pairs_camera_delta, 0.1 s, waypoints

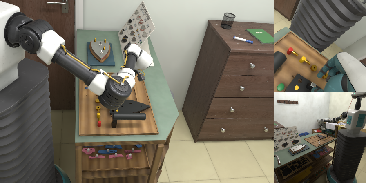R -102 18 1378, -14 78 61, -98 -2 -20, 12, tips 15 27 125, 15 66 125, 6 43 74, -10 40 66, -21 39 60. Base. Camera 979, 13 -78 -61

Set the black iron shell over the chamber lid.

position x=-19 y=+36 z=+42 rotation rx=+0.0 ry=+0.2 rz=+0.1 grip=+1 thumb thumb_x=+0 thumb_y=+1 thumb_z=+0 index index_x=+0 index_y=+0 index_z=+0 middle middle_x=+0 middle_y=+0 middle_z=+0 ring ring_x=+0 ring_y=+0 ring_z=+0 little little_x=-1 little_y=+0 little_z=+0 | base forward=+0 left=+0 turn_left=+0.0
